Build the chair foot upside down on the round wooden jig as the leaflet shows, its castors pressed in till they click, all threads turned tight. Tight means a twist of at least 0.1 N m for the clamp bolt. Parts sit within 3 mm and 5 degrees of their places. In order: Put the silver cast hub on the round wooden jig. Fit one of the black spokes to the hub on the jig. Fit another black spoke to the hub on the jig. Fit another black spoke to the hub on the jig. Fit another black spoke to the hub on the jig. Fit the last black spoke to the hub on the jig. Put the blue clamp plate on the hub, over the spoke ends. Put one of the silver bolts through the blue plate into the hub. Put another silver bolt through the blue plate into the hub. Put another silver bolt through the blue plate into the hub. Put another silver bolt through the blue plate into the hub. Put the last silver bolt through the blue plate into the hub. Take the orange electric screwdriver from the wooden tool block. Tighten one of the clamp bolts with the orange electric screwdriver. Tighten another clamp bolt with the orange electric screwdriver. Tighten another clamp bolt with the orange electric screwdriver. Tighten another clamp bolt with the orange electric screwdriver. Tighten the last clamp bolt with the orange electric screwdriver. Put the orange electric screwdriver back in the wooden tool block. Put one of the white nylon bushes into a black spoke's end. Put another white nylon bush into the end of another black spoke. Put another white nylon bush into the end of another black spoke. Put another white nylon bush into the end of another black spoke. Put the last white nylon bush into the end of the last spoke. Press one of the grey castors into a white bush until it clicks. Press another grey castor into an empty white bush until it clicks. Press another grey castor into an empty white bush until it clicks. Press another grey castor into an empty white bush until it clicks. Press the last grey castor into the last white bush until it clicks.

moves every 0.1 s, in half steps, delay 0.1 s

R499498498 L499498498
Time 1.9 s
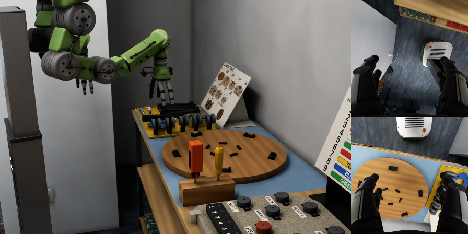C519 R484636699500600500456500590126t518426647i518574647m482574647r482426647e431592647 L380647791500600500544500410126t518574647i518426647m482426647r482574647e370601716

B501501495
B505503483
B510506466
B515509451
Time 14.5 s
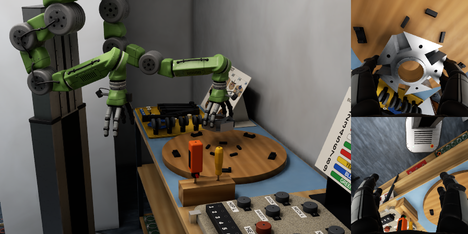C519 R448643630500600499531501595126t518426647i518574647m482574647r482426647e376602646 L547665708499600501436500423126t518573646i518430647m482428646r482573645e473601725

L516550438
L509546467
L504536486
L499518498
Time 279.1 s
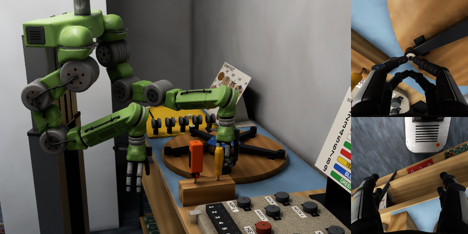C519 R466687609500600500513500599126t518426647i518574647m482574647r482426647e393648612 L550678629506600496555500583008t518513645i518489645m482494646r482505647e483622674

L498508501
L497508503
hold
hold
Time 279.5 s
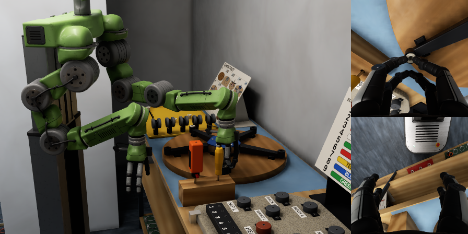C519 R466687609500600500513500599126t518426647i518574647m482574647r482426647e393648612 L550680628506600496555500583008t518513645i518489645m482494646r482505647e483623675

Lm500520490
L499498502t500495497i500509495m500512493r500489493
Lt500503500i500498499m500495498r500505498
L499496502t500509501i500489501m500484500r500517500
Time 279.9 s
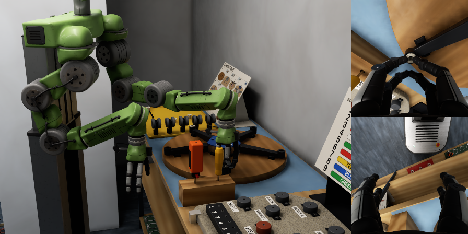C519 R466687609500600500513500599126t518426647i518574647m482574647r482426647e393648612 L550679628506600496555500583009t518514645i518489645m482494646r482505646e483623675

L497482503t500510502i500487502m500484501r500517501
L498468501t500507501i500490502
L498476501i500496501
L498490501
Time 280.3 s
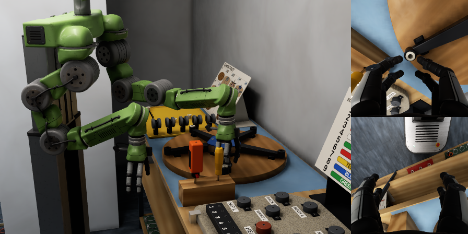C519 R466687609500600500513500599126t518426647i518574647m482574647r482426647e393648612 L550676629506600496555500583030t518523647i518477646m482479646r482522647e483622675

Lm500499500
Lt500499500
B500501500
B497507500
B492519500
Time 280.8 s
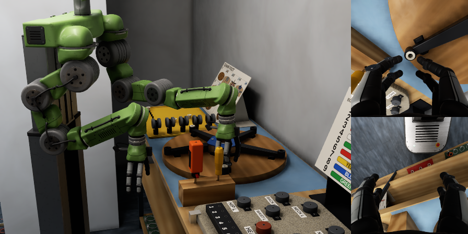C519 R466687609500600500513500599126t518426647i518574647m482574647r482426647e393648612 L550675629506600496555500583030t518523646i518477647m482477646r482523647e483621675

B487532500
B483543499
B479551499
B478556500
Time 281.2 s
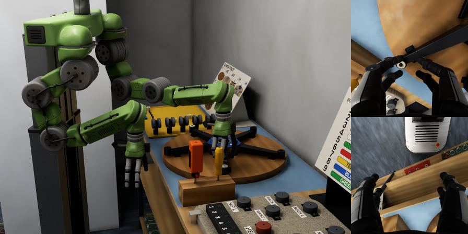C519 R463688621500600500513500599126t518426647i518574647m482574647r482426647e389647625 L547675641506600497555499583030t518523646i518477647m482477646r482523647e479621688

B478556500
B479551499
B482544499
B486535500
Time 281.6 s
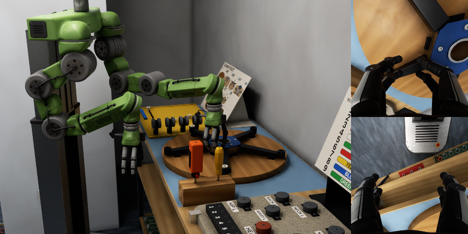C519 R456687647500600499514501599126t518426647i518574647m482574647r482426647e383648650 L540675667506600496556500583030t518523646i518477647m482477646r482523647e473621712

L500498494500500500500 B491523500
B496510500
hold
hold
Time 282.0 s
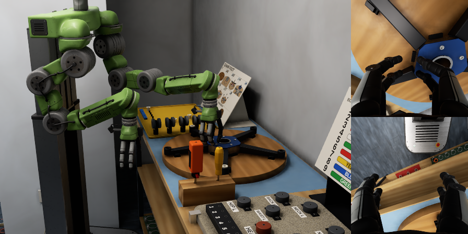C519 R454687658500600499514501599126t518426647i518574647m482574647r482426647e380648661 L537675678506600495556500583030t518523646i518477647m482477646r482523647e471621723

hold
hold
hold
hold
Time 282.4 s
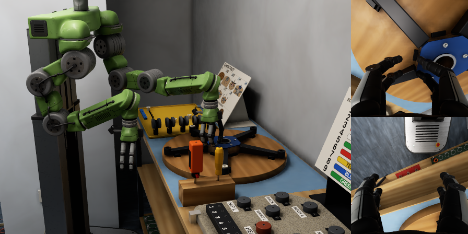C519 R454688656500600500514500599126t518426647i518574647m482574647r482426647e380648661 L538675676506600496556500583030t518523646i518477647m482477646r482523647e471621723

hold
hold
hold
L506488518
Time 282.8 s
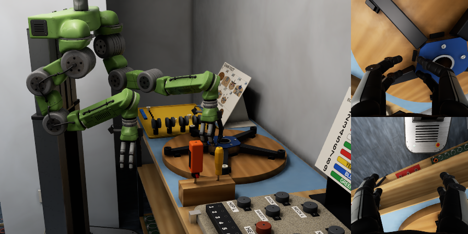C519 R454687657500600500514500599126t518426647i518574647m482574647r482426647e380648661 L538675677506600496556500583030t518523646i518477647m482477646r482523647e471621723

L516478541
L524476566500502500500
L531480587
L534484606500502500500
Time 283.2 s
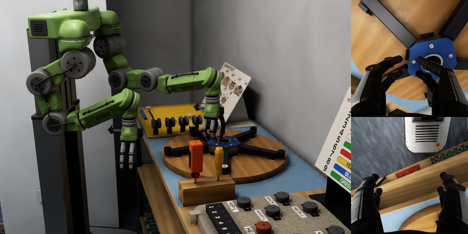C519 R454687657500600500514500599126t518426647i518574647m482574647r482426647e380648661 L541672684506600496556500583030t518523646i518477647m482477646r482523647e472620726

L535486619500504500500
L531488628
L525490633502504501500
L517492633
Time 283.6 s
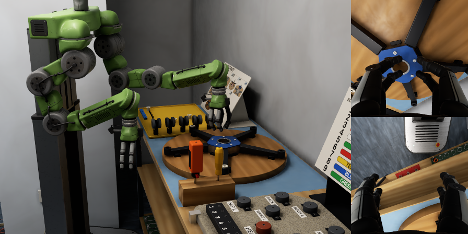C519 R454687657500600500514500599126t518426647i518574647m482574647r482426647e380648661 L549669708506600495558500581030t518523646i518477647m482477646r482523647e474620738

L509494633500504500500
L502496635
L496496635502502501500
L488498633502502501500
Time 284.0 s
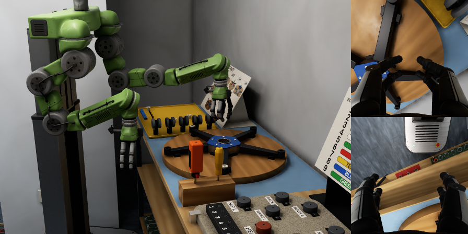C519 R454687657500600500514500599126t518426647i518574647m482574647r482426647e380648661 L552668737506600495560501580030t518523646i518477647m482477646r482523647e474622750

L480498631502504501500e488514553
L472500629502504501500e484516552
L466498630502504501500e481510551
L459498626e477508550
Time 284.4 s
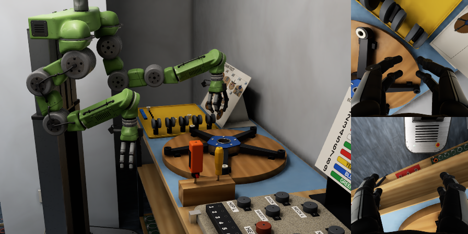C519 R454687657500600500514500599126t518426647i518574647m482574647r482426647e380648661 L549668766506600495562500578030t518523646i518477647m482477646r482523647e471624762

L449500623502502501500e471510546
L440498619502504501500e468510543
L435500615502504501500e469508541
Re500498500 L428502611502504501500e467512541
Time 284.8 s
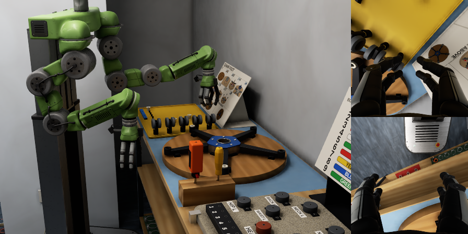C519 R454687657500600500514500599126t518426647i518574647m482574647r482426647e380648661 L539668793506600495564500577030t518523646i518477647m482477646r482523647e465626773

L422502608
L417502602500502500500
L412504599500504500500
L405506593501504502500e458502526
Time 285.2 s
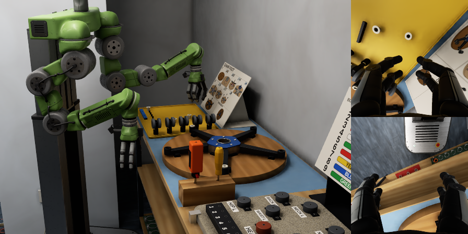C519 R454687657500600500514500599126t518426647i518574647m482574647r482426647e380648661 L521669820506600494566500575030t518523646i518477647m482477646r482523647e455629783

L399508587501504502500e457500522
L392512579502504501500e452504516
L388514572502504501500e453508515
L384514565
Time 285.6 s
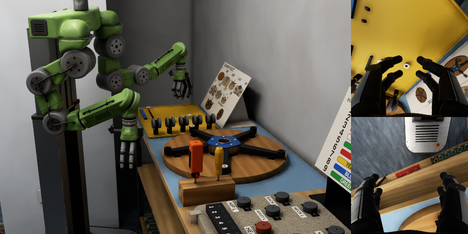C519 R454687657500600499514501599126t518426647i518574647m482574647r482426647e380647661 L503671837506600495568500573030t518523646i518477647m482477646r482523647e448629786

L382518556501504502500
L382526548
L384530540502504501500
L397536529
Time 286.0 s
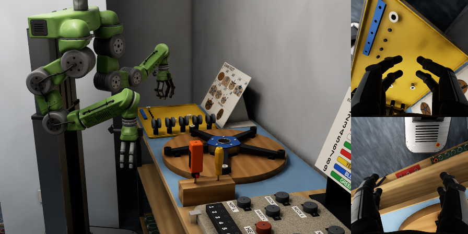C519 R454687657500600499514501599126t518426647i518574647m482574647r482426647e380647661 L478675850505600495570500571030t518523646i518477647m482477646r482523647e438633789

L416538519501502502500
L446542511
L472538503
L488524499
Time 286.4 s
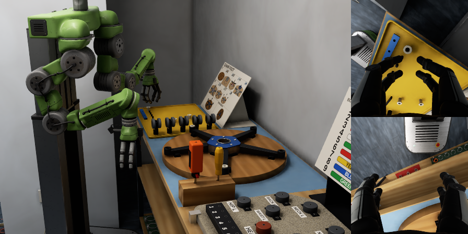C519 R454687657500600499514501599126t518426647i518574647m482574647r482426647e380647661 L460684855505600495572500570030t518523646i518477647m482477646r482523647e431639788

hold
L499500498500500500500
L501498498
hold
L499506502499500502500
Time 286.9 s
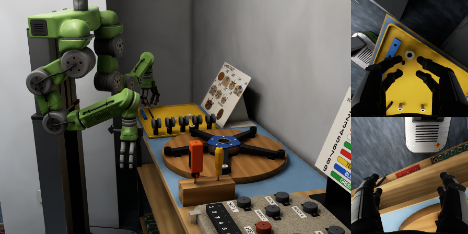C519 R454687657500600499514501599126t518426647i518574647m482574647r482426647e380647661 L458687856505600495572500570030t518523646i518477647m482477646r482523647e431641788

L497512503497500503500
L498514501
L498512499
hold
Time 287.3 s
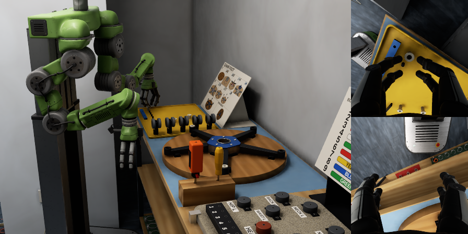C519 R454687657500600499514501599126t518426647i518574647m482574647r482426647e380647661 L458689856503600493572502570030t518523646i518477647m482477646r482523647e431642789

hold
hold
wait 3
L501500496
L502500494
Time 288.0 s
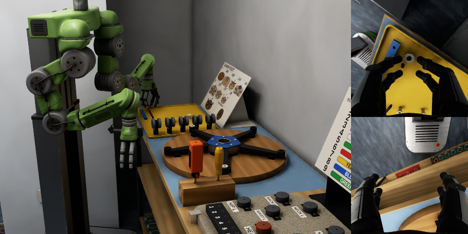C519 R454687657500600499514501599126t518426647i518574647m482574647r482426647e380647661 L458690856503600494572502570030t518523646i518477647m482477646r482523647e431642789

hold
L499498498
hold
Lt500498500i500503500m500502500r500497500
Lt500495500i500505500m500505500r500495500
L499500498i500505500r500495500
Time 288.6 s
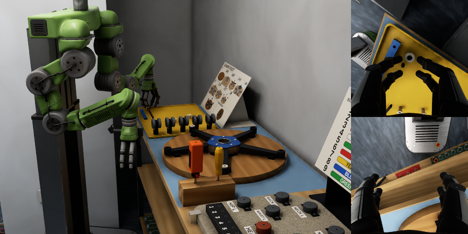C519 R454687657500600499514501599126t518426647i518574647m482574647r482426647e380647661 L458690856503600494572502570029t518522646i518478647m482477646r482522647e431642788

Lt500495500i500505500m500505500r500495500
Lt500495500i500505500m500505500r500495500
Lt500495500i500505500m500505500r500495500
Lt500495500i500505500m500505500r500494500
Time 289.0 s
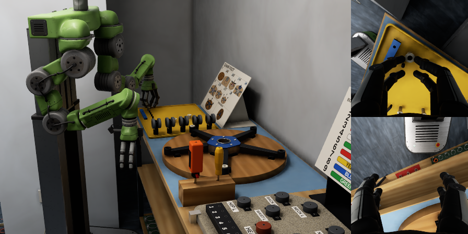C519 R454687657500600499514501599126t518426647i518574647m482574647r482426647e380647661 L458690856503600494571502570016t518515646i518484647m482483646r482516647e431642788

Lt500495500i500505500m500505500r500494500
Lt500495500i500506500m500505500r500494500
Lt500495500i500506500m500505500r500494500
Lt500500499i500501499m500505500r500495500
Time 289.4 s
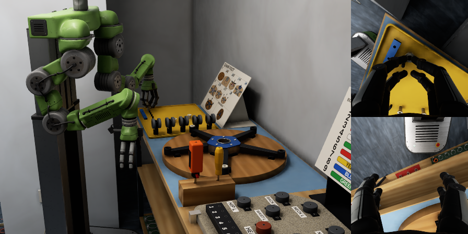C519 R454687657500600499514501599126t518426647i518574647m482574647r482426647e380647661 L458690856503600494571502570007t518510647i518487648m482489647r482509647e431642788

Lt500500499m500505500
Lt500493497i500511495m500506497r500493496
Lt500488495i500518492m500513493r500486492
Lt500483493i500525489m500518490r500480489
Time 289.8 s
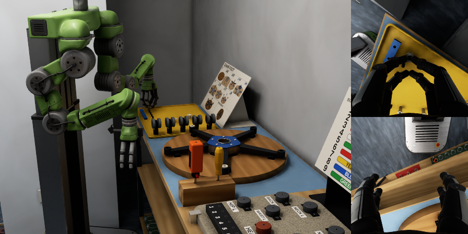C519 R454687657500600499514501599126t518426647i518574647m482574647r482426647e380647661 L458690856503600494572502570007t518510647i518487647m482493647r482506647e431642788

Lm500518490
Lr500482490
hold
hold
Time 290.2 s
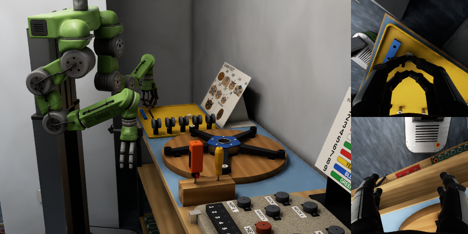C519 R454687657500600499514501599126t518426647i518574647m482574647r482426647e380647661 L458690856503600494572502570006t519510647i518488648m482494646r482504646e431642788

L500498500
L500496500
L501488498
L501480498
